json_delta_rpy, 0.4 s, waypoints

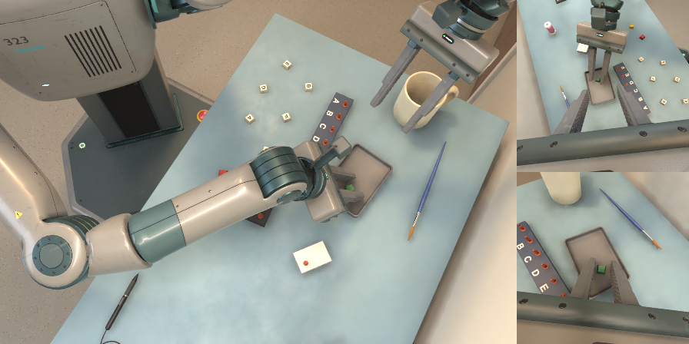R 429 435 21, -4 60 -80, 100 7 0, 30. L 366 500 181, 26 -46 -85, -87 -50 0, 56. Camera 663 190 895, -33 9 -94, 26 97 0

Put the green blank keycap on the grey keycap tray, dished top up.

{"right": {"position": {"x": -0.1, "y": -2.8, "z": 13.7}, "rotation": {"roll": 0.0, "pitch": 0.0, "yaw": 0.1}}, "left": {"position": {"x": -0.1, "y": 0.2, "z": -0.1}}}
